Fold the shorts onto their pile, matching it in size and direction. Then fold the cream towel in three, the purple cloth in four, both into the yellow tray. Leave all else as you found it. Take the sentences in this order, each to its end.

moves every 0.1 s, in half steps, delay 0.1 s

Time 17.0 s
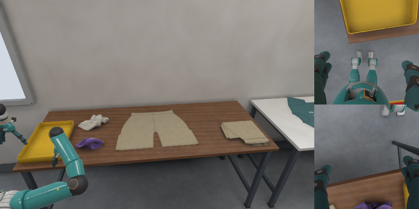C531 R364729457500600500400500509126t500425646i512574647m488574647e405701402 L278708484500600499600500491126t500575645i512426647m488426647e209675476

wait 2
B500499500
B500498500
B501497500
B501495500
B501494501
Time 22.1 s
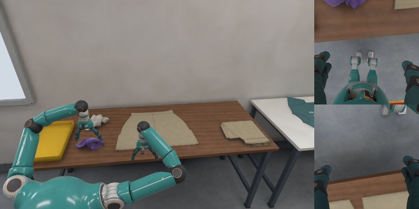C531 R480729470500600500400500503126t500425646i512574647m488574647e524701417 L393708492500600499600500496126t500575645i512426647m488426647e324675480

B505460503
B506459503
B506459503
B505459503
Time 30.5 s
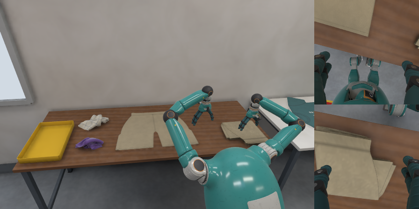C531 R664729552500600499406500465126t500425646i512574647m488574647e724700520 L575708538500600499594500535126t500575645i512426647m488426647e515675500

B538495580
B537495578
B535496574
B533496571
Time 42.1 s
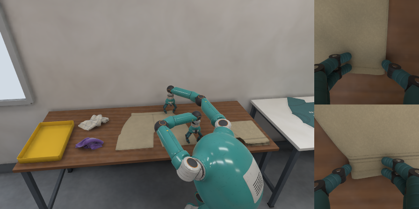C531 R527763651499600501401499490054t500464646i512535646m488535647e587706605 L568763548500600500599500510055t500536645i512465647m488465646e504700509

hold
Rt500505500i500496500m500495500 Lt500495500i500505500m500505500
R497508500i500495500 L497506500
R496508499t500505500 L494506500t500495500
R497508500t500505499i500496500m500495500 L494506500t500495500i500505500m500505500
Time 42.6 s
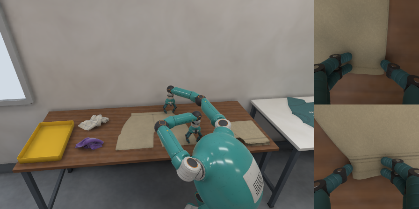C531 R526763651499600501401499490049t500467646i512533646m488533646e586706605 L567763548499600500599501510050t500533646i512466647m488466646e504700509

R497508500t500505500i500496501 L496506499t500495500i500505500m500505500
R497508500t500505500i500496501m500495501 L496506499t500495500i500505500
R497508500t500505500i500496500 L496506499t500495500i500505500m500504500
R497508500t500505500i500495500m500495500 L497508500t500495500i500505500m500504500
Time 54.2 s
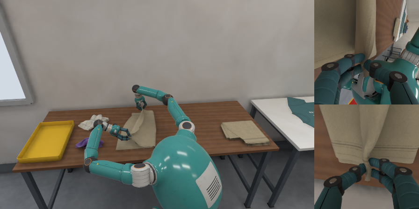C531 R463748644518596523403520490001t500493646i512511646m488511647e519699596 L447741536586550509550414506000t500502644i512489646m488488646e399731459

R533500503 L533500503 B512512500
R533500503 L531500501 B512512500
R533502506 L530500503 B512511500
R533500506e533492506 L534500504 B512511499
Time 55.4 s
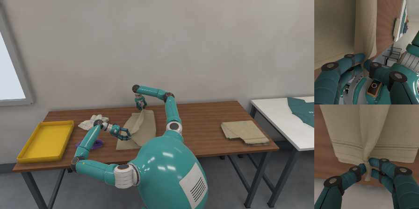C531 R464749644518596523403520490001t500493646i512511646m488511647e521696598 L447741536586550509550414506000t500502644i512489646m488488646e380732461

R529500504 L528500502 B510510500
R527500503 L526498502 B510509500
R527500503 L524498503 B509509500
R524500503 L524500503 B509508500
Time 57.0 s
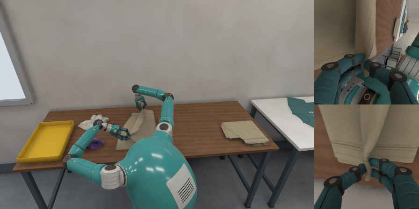C531 R463749644518596523403521490001t500493646i512511646m488511647e519696596 L446741536586550509550414506000t500502644i512489646m488488646e367732466

R500500500
hold
hold
hold
R493504499502500489500 L493508499
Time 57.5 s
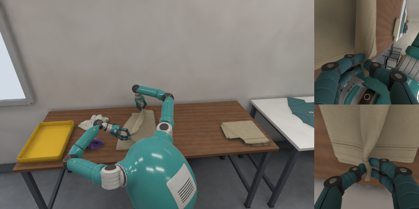C531 R463749644518596523403521490001t500493646i512511646m488511647e519696596 L446741536586550509550414506000t500502644i512489646m488488646e367732466

R487508496503500479500 L487514499500500497500
R484510496505498474500 L483518498501500496500
R486510498505498474500 L484518496501500496500
R486508498505498474500 L486518498501500496500
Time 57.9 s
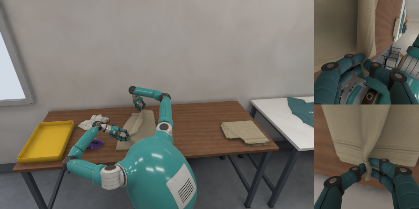C531 R461750644529592525406533490001t500493646i512511646m488511646e512697597 L444743536587549509549413505000t500502644i512489646m488488646e367735464

R484508496505500474500 L486518498
R484510496506500473500 L484518496500500497500
R486510498506498473500 L484516496500500497500
R486512498505498474500 L486518498501500496500
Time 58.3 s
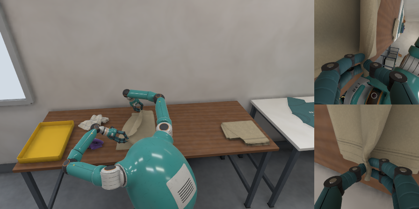C531 R459752643547584528414551491001t500493646i512511646m488511646e500699597 L441747536588547509546412505000t500502644i512489646m488488646e366738462

R484510496505498474500e443506488 L486518498501500496500
R486510495503498473500e441502484 L484518496
R484510496505500474500e440502480 L484516496500500497500
R486510498505500474500e440504477 L486516498500502494500
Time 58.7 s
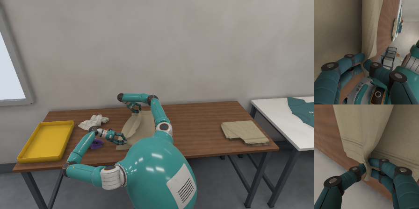C531 R456754643562572531426567492001t500493646i512511646m488511646e488700595 L438751535589544510544410505000t500502644i512489646m488488646e366741459

R486510498505498474500e438506476 L484518499
R486510498505498474500e441516476 L484518499500500497500
R487510496505498477500 L486516498500500497500
R491506498502498486500 L491510498
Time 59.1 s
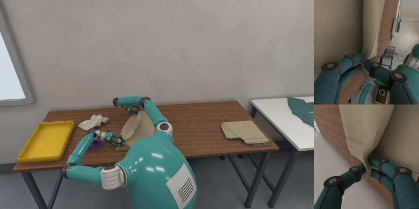C531 R453755642574558533440580494001t500493646i512510646m488510646e474702590 L435754535590542509541409504000t500502644i512489646m488488646e367744458

hold
R500500500501500499500
hold
R500500500
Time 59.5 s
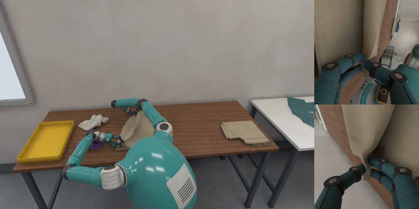C531 R452756642578553534446584494001t500493646i512510646m488510646e470705588 L434756535591541509541409504000t500502644i512489646m488488646e367745457

L499500499
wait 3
Rt500527483i500481491
Rt500519488i500487494m500487493 Lt500487491i500513493m500513493
Rt500498497i500504499m500503499 L497500500t500508499i500497498m500498498
R499500501t500480500i500517501m500517501 Lt500526502i500483500m500484500
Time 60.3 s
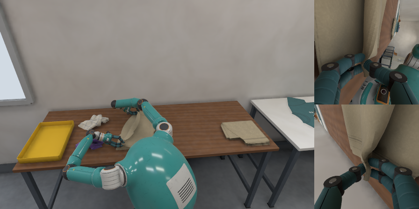C531 R452756642578552534446584495001t500492646i512510646m488510646e470705588 L434756535591541509541409504000t500502644i512489646m488488646e367745457

Rt500476500i500520501m500521501 Lt500529503i500480501m500481501
Rt500479501i500518501 Lt500523502
Rt500491500i500508500m500508500 Lt500510500
Rt500498500i500502500 Lt500503500i500498500m500498500
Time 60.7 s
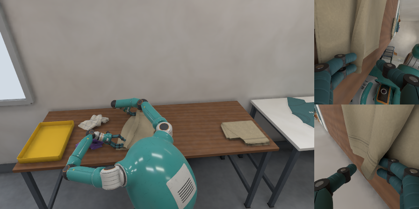C531 R452756642578552534446584495041t500470646i512529647m488528647e470705588 L433756535591541509541409504040t500529646i512472647m488472646e367745457

Lm500499500
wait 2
R499498499 L497498500
R497498500 Li500499500
hold
R497500500
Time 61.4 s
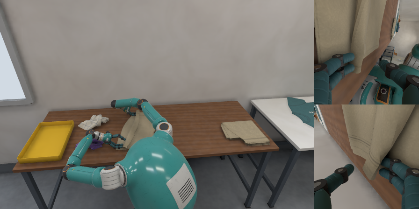C531 R452756642578552534446584495045t500468646i512530647m488531647e470705588 L433755535591541509541409504045t500532646i512470647m488470646e367745457

L497498500
hold
hold
hold
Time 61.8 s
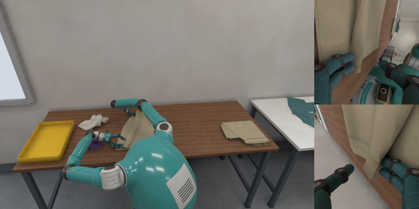C531 R451756642578552534446584495045t500468646i512530647m488531647e469705588 L432755535591541509541409504045t500532646i512469647m488470646e367745457

R473492497499498510500 L471496496
R447486492501496520500 L444490492
R443480491502496524500 L440484491
R454480493500496524500 L450482492
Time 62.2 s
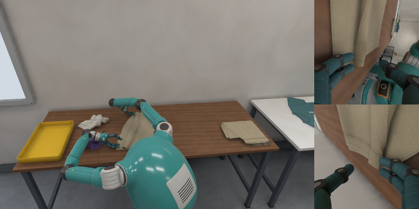C531 R444754641572559536438579494045t500468646i512530647m488531647e467704586 L425754534591541509540409504046t500532646i512469647m488470646e366743456

R471476496500496524500 L464476494500500508500
R483472498500498524500 L479472497498500517500
R490468496498500526500 L486466498497500524500
R493464496497500527500 L487462499497500530500
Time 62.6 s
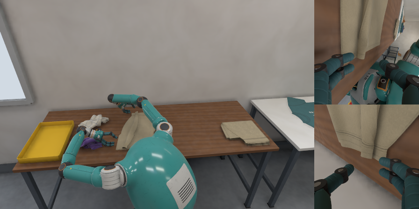C531 R438748640559571537425566492045t500468646i512530647m488531647e470699587 L418748533587548509548412505046t500532646i512469647m488470646e363738455

R497460494497500527500 L490454499497498533500
R498456493497500524500e546462507 L493450499496498534500
R500452492497500524500e541462505 L499446499496500534500
R501450493497500524500 L500446500496500531500
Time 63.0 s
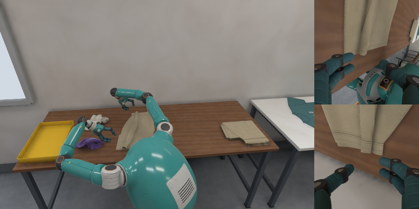C531 R436740639544582536414550491045t500468646i512530647m488531647e479691589 L415739533573568508568427507046t500532646i512469647m488470646e362724457

R501468496498500514500 L500466500498500520500
R500490497499500504500 L500490500
hold
hold
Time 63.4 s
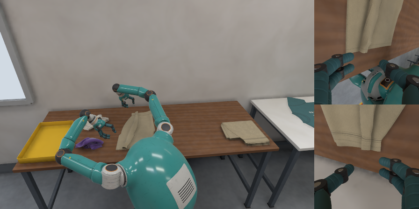C531 R436734638537586535410542490045t500468646i512530647m488531647e485687590 L415733533564577507576436508046t500532646i512469647m488470646e363715460

hold
hold
L500500500
L501500499
hold
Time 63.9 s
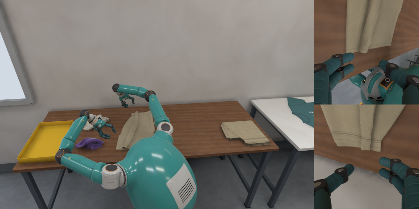C531 R436734638537586535410542491045t500468646i512530647m488531647e485687590 L415733533564577507576436508046t500532646i512469647m488470646e363715460

hold
hold
R511502485496504510500t500492500i500509500m500508500 L522500517499502513500t500508500i500492500m500491500
R521502468491506519500t500483500i500517500m500517500 L545500536500506527500t500517500i500483500m500483500
R527500462490508523500t500477500i500524500m500523500 L557500541500506533500t500524500i500476500m500476500e537450561
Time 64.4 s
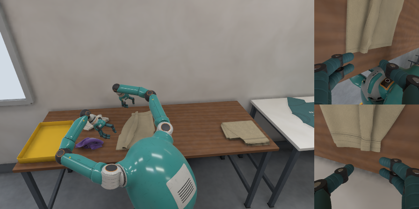C531 R437735636535588533409540491049t500467646i512532647m488532647e487687590 L417733534561579507578438508049t500534646i512468647m488468646e364713462

R524502462490508523500t500480500i500520500m500520500 L550504538500506533500t500520500i500480500m500480500
R520504464488508525500 L544506535500506533500
R520508467487508523500 L542508534499506531500
R520510469488508522500 L540510531500506533500
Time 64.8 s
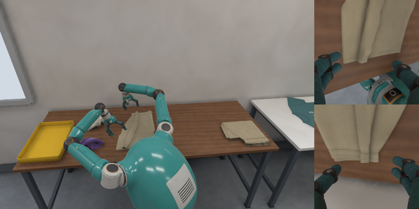C531 R442735628520595525403522494097t500442646i512556647m488556647e502686593 L427734542541591504591459503097t500558646i512444647m488444647e373703475

R517512472490506523500 L537512528500506533500
R515512475490506523500 L534514525500506533500
R513514480488508522500 L531516523501506531500
R513516482487508523500 L528516520501506531500
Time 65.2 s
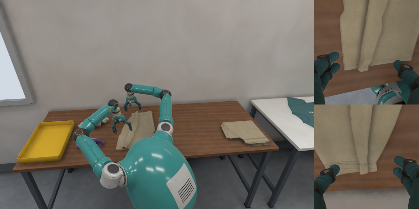C531 R445738621504598517400505498100t500441646i512558647m488558647e515688594 L435737548518598502598482498100t500559646i512442647m488442647e385696486

R512518484488508525500 L523518516500506533500
R509518487490508523500 L520520513500506533500
R508520491488506522500 L516522512499506531500
R505522494488506522500 L512524508499506531500
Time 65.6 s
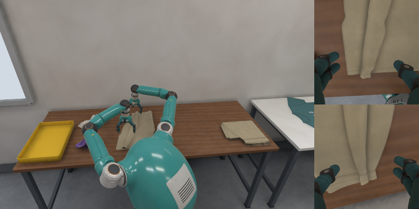C531 R447742617488599509401488505100t500441646i512558647m488558647e527691594 L440741552494600502600506494100t500559646i512442647m488442647e396691493

R504524498491506522500 L509526505500506530500
R503532500495504514500 L504534501501504517500
R500542500 L500544500
R497554500 L496554502500500500500
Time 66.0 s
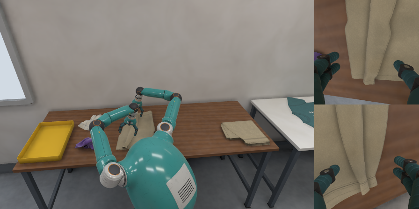C531 R448747616474597503404474510100t500441646i512558647m488558647e535694592 L441747553474597503596526490100t500559646i512442647m488442647e404691497

R497556500 L497556500
R499536501 L500536500
L500512500
R500500500
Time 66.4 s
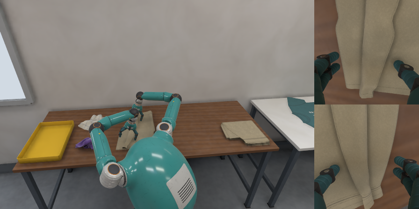C531 R447758617474597503404474510100t500441646i512558647m488558647e534696593 L441758553474597502596526490100t500559646i512442647m488442647e403696498

hold
R500500500
R494500500 L494500500
R492500500 L492502500
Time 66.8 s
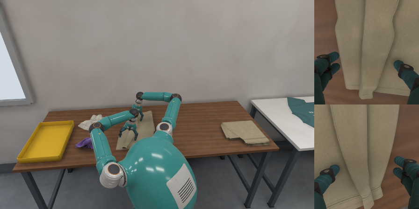C531 R447758617474596503404474510100t500441646i512558647m488558647e534696593 L441758553474597503596526490100t500559646i512442647m488442647e403696498

R489502500 L489502500
R489502500499502499500 L489502500
R489500500 L489502500
R489500500500500500500e489492500 L487500502
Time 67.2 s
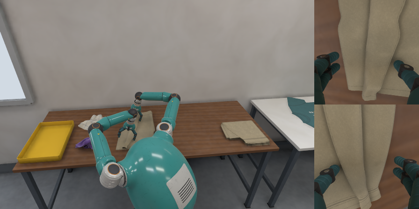C531 R445758617475597503404474511100t500441646i512558647m488558647e532696594 L438758553474597503596526490100t500559646i512442647m488442647e402696498

R489500500 L487500502
R487500502 L489500500
R487500502 L489500500
R489500500 L489500500
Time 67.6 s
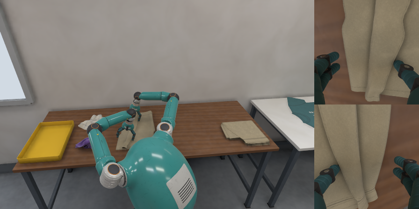C531 R442758617475597503404474511100t500441646i512558647m488558647e529695594 L436758553474597503596526490100t500559646i512442647m488442647e400697497

R489500500 L489500500
R489500500 L489500500
R489500500 L487500502
R489500500 L487500502
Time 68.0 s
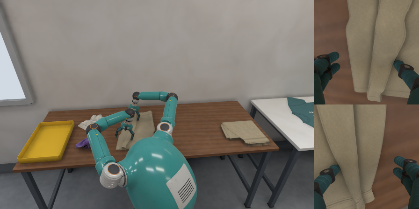C531 R440758617474597503404474511100t500441646i512558647m488558647e527695594 L433758553474597503596526490100t500560646i512442647m488442647e399697496

R487500502 L489500500
R487500502 L490500502
R489500500 L490500502
R489498500 L489500500
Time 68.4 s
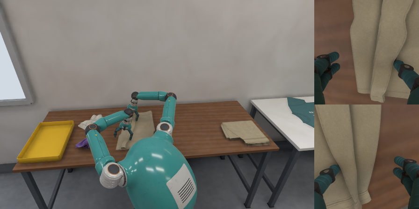C531 R437758617474597503404474511100t500440646i512558647m488558647e524695595 L431758554475597503596526490100t500560646i512442647m488442647e398697496

R489498500 L489498500
R489498500 L487498502
R490498502 L487498502
R490498502 L489498500
